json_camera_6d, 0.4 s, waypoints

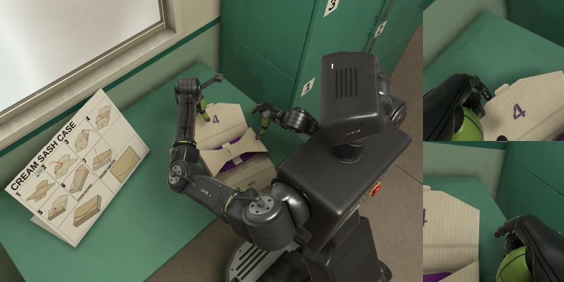R 164 -67 1456, -46 46 76, -7 -87 48, 67, tips 15 -12 123, 15 96 126, 6 44 75, -10 40 66, -21 39 59. L -21 -94 1424, 35 69 64, 31 56 -77, 39, tips 15 -10 115, 15 -85 116, 6 -44 74, -9 -40 66, -21 -39 59. Base. Camera 2028, 0 -56 -83
{"right": {"position": [0.164, -0.067, 1.456], "rotation": [-0.884, -0.168, -0.435, -0.072, -0.873, 0.482], "gripper": 0.067, "thumb": [0.015, -0.012, 0.123], "index": [0.015, 0.096, 0.126], "middle": [0.006, 0.044, 0.075], "ring": [-0.010, 0.040, 0.066], "little": [-0.021, 0.039, 0.059]}, "left": {"position": [-0.021, -0.094, 1.424], "rotation": [0.887, -0.462, 0.018, 0.306, 0.558, -0.771], "gripper": 0.039, "thumb": [0.015, -0.010, 0.115], "index": [0.015, -0.085, 0.116], "middle": [0.006, -0.044, 0.074], "ring": [-0.009, -0.040, 0.066], "little": [-0.021, -0.039, 0.059]}, "base": [0.000, 0.000, 0.000]}

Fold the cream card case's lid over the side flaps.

{"right": {"position": [0.165, -0.066, 1.457], "rotation": [-0.885, -0.159, -0.437, -0.077, -0.876, 0.476], "gripper": 0.047, "thumb": [0.011, -0.002, 0.124], "index": [0.015, 0.095, 0.126], "middle": [0.006, 0.043, 0.074], "ring": [-0.010, 0.040, 0.066], "little": [-0.021, 0.039, 0.059]}, "left": {"position": [-0.008, -0.083, 1.399], "rotation": [0.893, -0.449, -0.008, 0.283, 0.575, -0.768], "gripper": 0.040, "thumb": [0.014, -0.009, 0.116], "index": [0.015, -0.085, 0.116], "middle": [0.006, -0.043, 0.074], "ring": [-0.010, -0.041, 0.065], "little": [-0.021, -0.039, 0.059]}, "base": [0.000, 0.000, 0.000]}
